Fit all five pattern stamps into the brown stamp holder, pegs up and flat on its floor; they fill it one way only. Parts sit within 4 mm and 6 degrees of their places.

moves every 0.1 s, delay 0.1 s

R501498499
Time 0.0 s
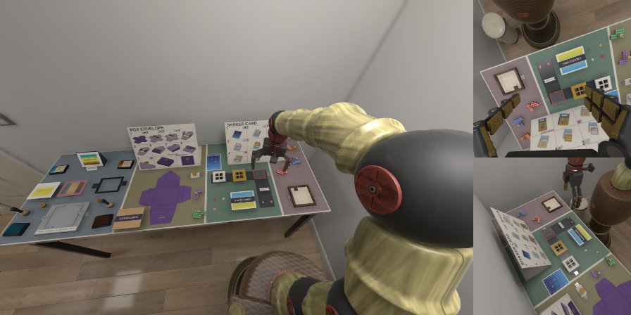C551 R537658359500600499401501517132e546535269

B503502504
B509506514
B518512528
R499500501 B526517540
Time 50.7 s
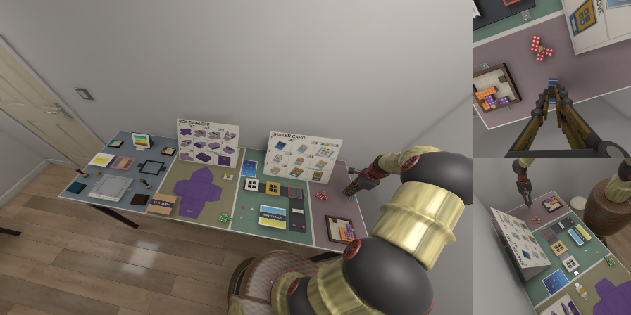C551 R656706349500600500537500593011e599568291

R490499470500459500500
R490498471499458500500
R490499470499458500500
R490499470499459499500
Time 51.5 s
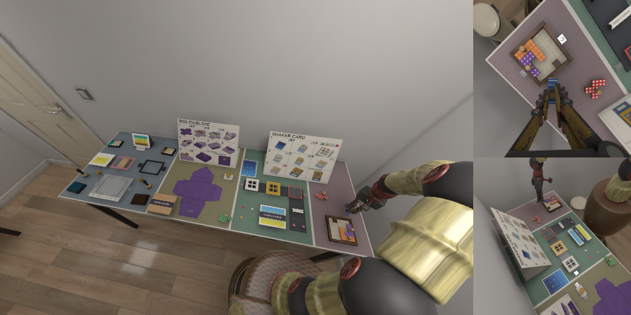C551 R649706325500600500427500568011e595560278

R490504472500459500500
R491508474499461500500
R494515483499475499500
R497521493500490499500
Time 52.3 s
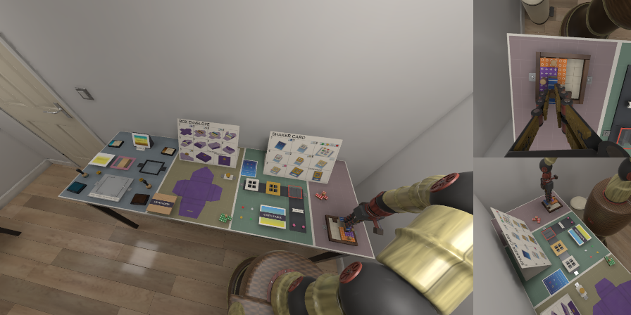C551 R645716312499600500400499507011e596561275

hold
R499499500
hold
hold
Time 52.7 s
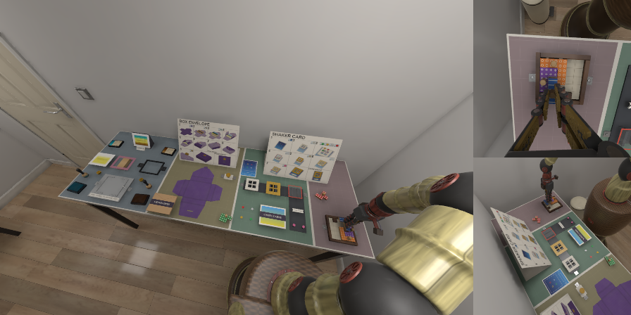C551 R645716312500600500400500507011e596561275

hold
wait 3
R500499500
hold
hold
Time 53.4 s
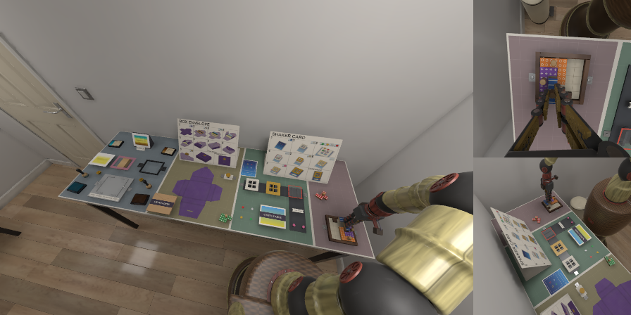C551 R645716313500600500400500507011e596562275

hold
R498498498
R498499497
R498500497
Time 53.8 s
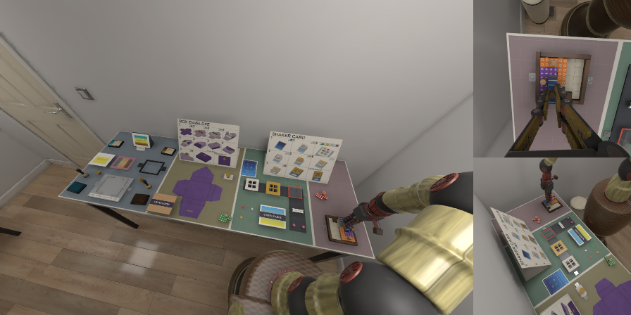C551 R645716312500600500400500507011e596562275

R499501498
R499501499
R499501499
R499501499
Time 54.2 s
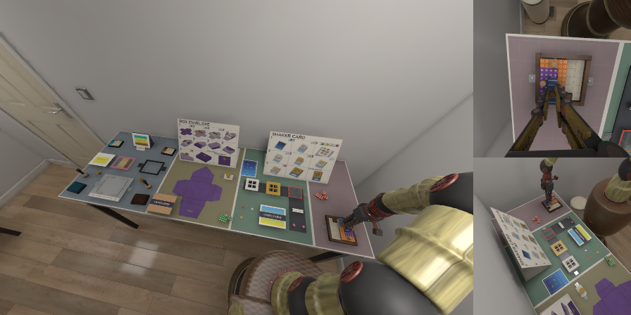C551 R645717312500600500400500507011e597562275

R499501499
R499501500
R498502500
R498503499
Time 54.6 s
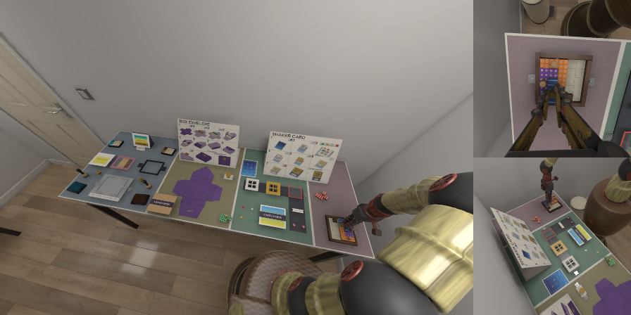C551 R645719312500600500400500507011e598563276

R499503499
R500502499
hold
R499500499
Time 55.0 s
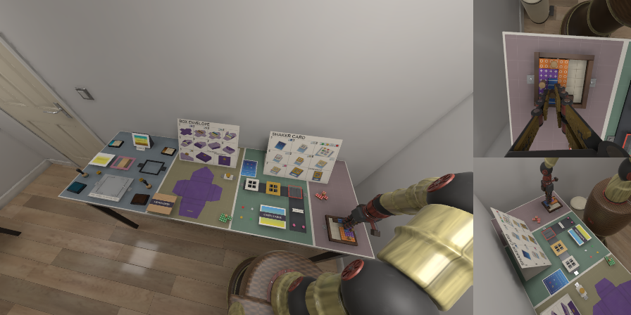C551 R645721312499600500400499507011e598564276

R499500499
R499501500
R499498499
hold
hold
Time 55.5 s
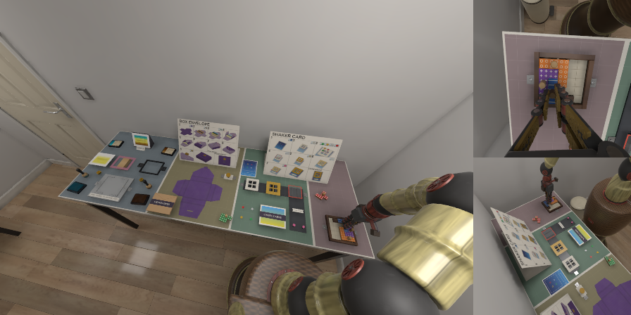C551 R645721312500600500400500507011e599564277

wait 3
R499498500500501500500
R499498500500501500510
R499498500500501500508
hold
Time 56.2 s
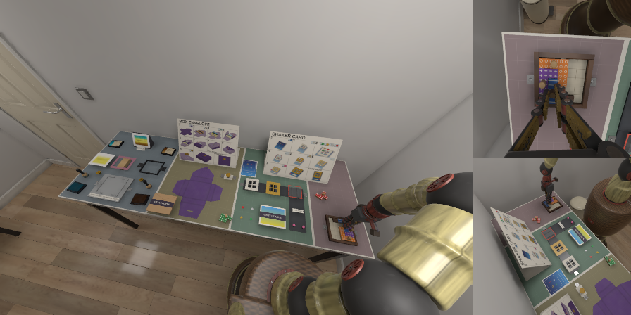C551 R645721312499600500400499508011e598564277

hold
hold
hold
R499496500
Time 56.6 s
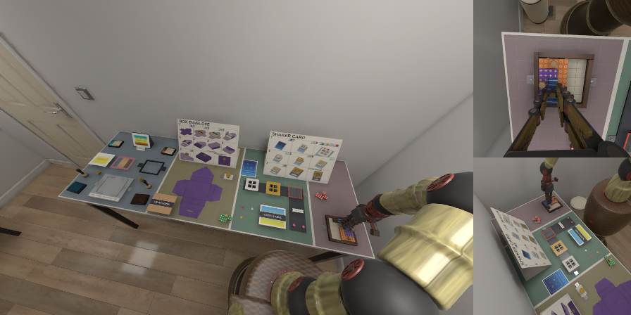C551 R645721312499600500400499509019e598564277

R498483501
R497471505500501499517
R492472521500504499500
R485482539500507500500
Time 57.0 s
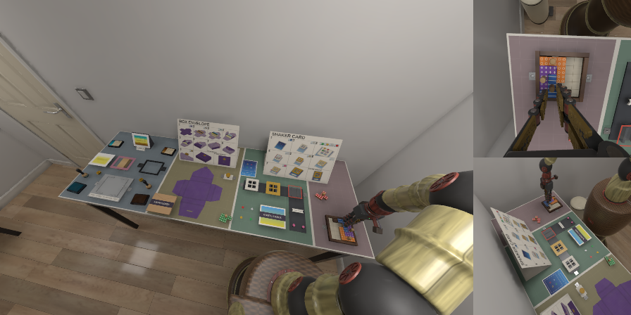C551 R644712316501600500401501511019e594559276

R483491551500508501500
R483496554500509501500
R483499552501509501500
R483499549501508500500
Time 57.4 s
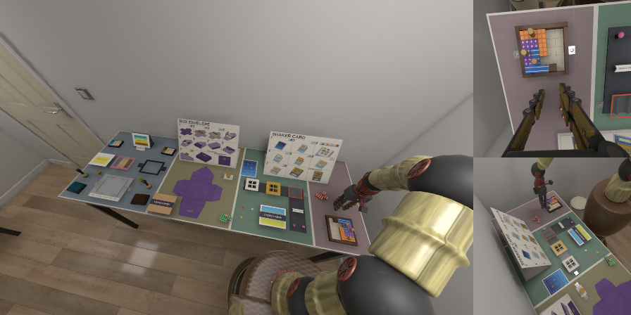C551 R637711337500600499403500523036e591562286

R484499543501507500500
R486500538501506500500
R489504531501505500500
R492506523501504501500
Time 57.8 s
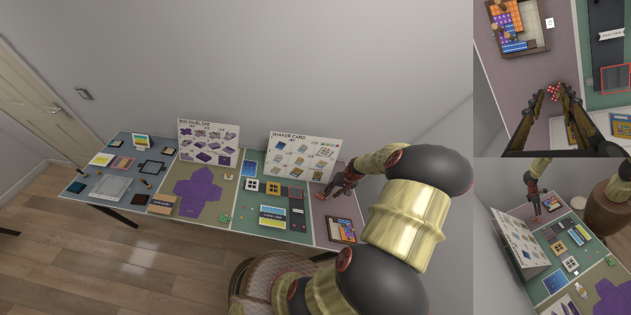C551 R632711352500600499405501531036e589565293

R496504512501503501500
hold
hold
hold
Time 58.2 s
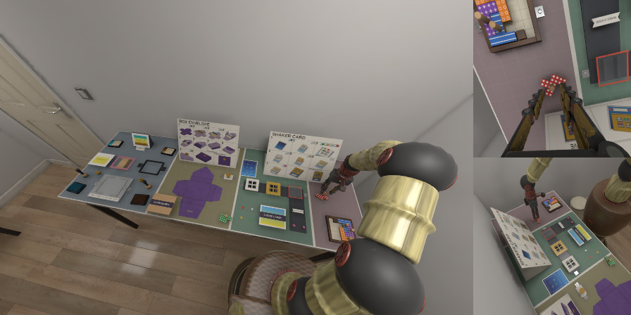C551 R631713357499600500406500534036e589568297

R498506498500500499490
R499515497
R499519497
R500517499
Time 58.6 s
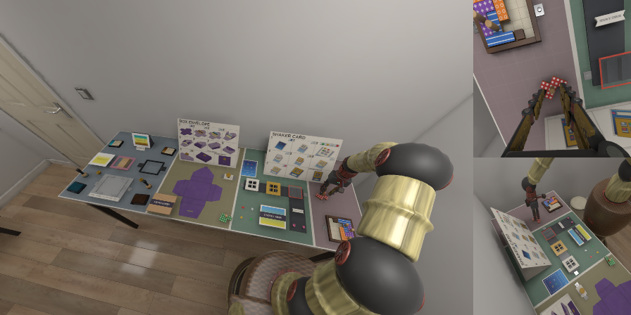C551 R631717356500600499406500534036e590569298

R499513499
R498508499501499500500
R498503499
hold
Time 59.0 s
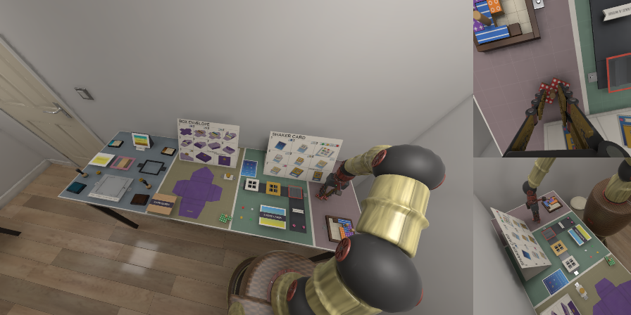C551 R630723356500600500406500534026e591573300

hold
R499498499500500500473
hold
hold
hold
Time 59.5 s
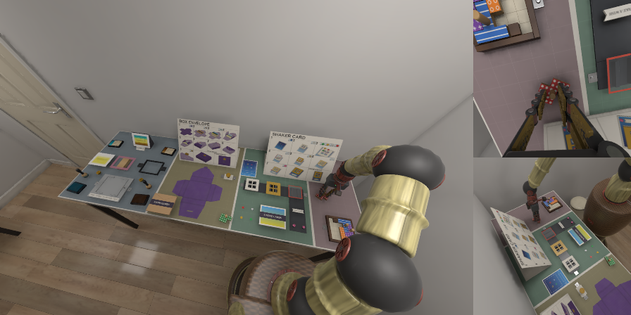C551 R630723356500600500406500534024e591573300

hold
hold
hold
hold
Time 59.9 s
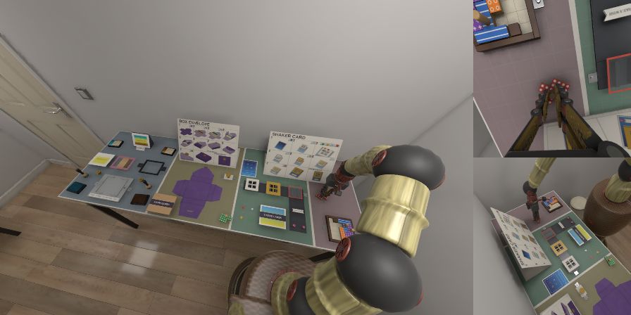C551 R630723356500600500406500534012e591573300

R499497499
R499489499
R499478499
R499466499
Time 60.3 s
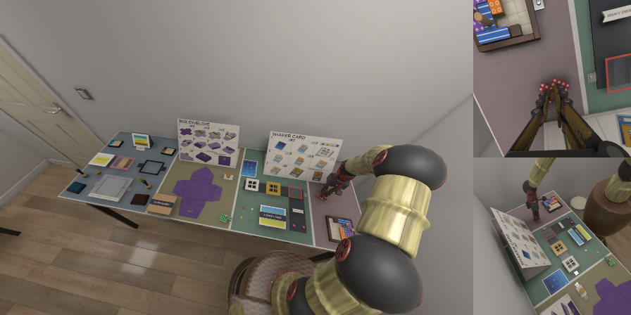C551 R630719356500600500406500534011e590571298

R499461499
R499473499
R499489500
R499499500
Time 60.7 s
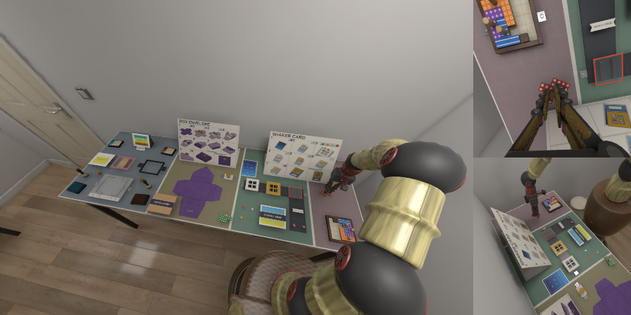C551 R631709356500600500406500534011e588565295

hold
hold
hold
R500493482500511500500
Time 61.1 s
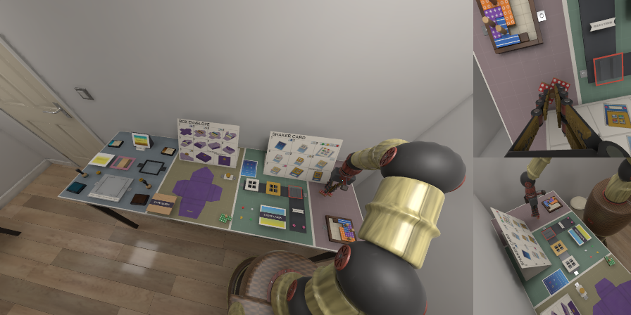C551 R630709356500600500406500534011e588565295

R502489464500523500500
R503489448501532500500
R503494440500536500500
R503499437499537500500
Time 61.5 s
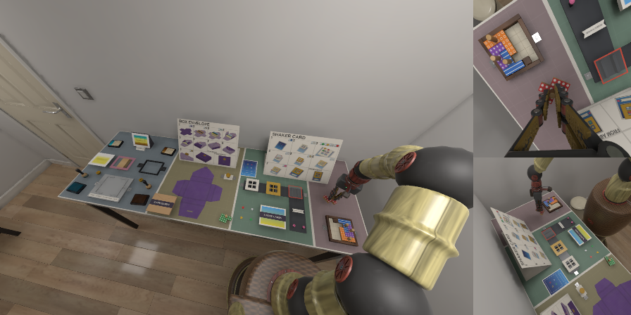C551 R632706341500600501423499564011e587560286

R504501439499536500500
R503506446499533501500
R503511456499528501500
R501518474498517500500
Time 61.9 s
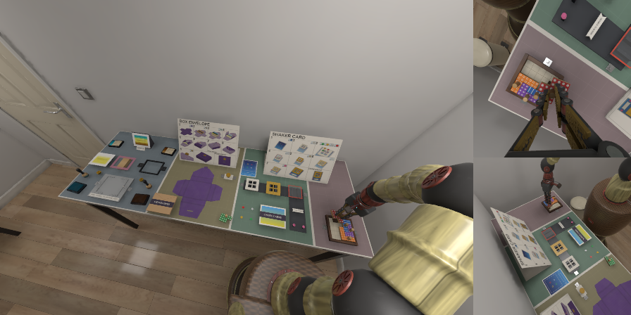C551 R634708316499600501467499594011e588555274

R500522491
R499518500499501499500
R499509500
R499501499
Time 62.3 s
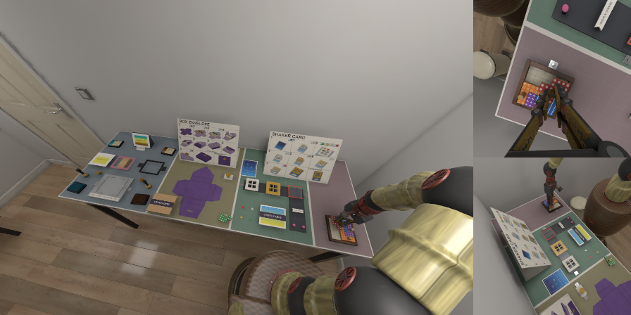C551 R634716314500600499473501596011e590559275

R498499498
hold
hold
hold
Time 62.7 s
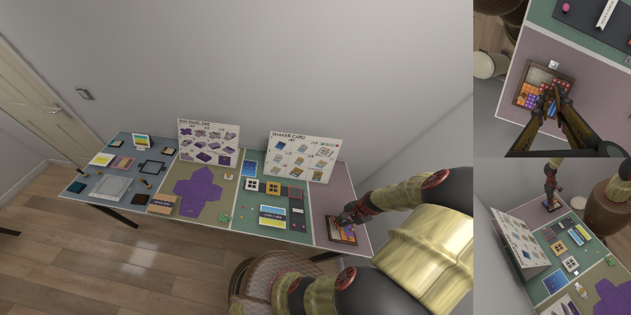C551 R634716314500600500472500596011e591559276

hold
hold
R499499499
hold
R499500499
